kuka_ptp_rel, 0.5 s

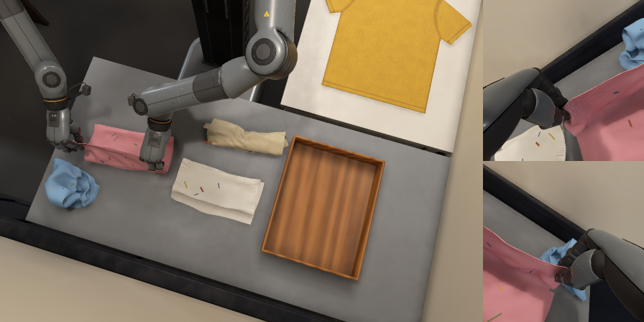R joints 51 61 -96 84 -27 -19 133, 616 -206 108, 20 19 -96, 97 10 22, 0, tips 17 39 124, 24 52 125, 6 48 125, -13 47 121. L joints 67 32 -93 84 -164 60 -73, 593 24 105, 24 -5 -97, -97 -11 -23, 0, tips 14 -42 123, 24 -49 124, 6 -51 125, -13 -48 121. Torso joints 819. Base. Camera 721 349 1165, -19 -6 -98, -30 95 0

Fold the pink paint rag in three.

R: PTP_REL {A1 -13.21, A2 -0.78, A3 10.71, A4 -1.26, A5 -19.56, A6 -2.26, A7 8.79}
L: PTP_REL {A1 9.56, A2 -9.94, A3 -19.85, A4 -0.27, A5 -0.13, A6 4.74, A7 21.59}
SET_torso({t1 -1.6})
